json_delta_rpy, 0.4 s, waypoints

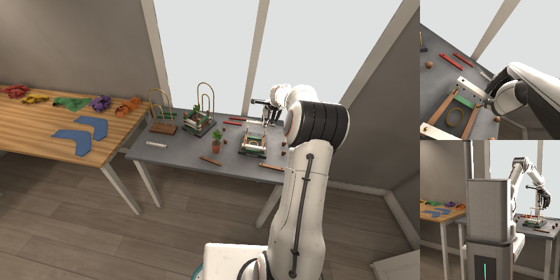R 817 -134 165, -1 -3 -100, 98 -21 0, 12, tips 22 51 176, 30 84 178, 6 84 178, -18 78 172, -39 82 155. Base. Camera 24 160 791, 71 3 -70, 4 -100 0

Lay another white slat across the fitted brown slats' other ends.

{"arm": {"position": {"x": -4.2, "y": 1.0, "z": -3.0}, "rotation": {"roll": -0.5, "pitch": -0.5, "yaw": 0.0}, "grip": 0.00, "thumb": {"thumb_x": 1.0, "thumb_y": 18.1, "thumb_z": -6.0}, "index": {"index_x": -0.8, "index_y": -11.8, "index_z": -4.0}, "middle": {"middle_x": 0.0, "middle_y": -8.0, "middle_z": -3.0}}}
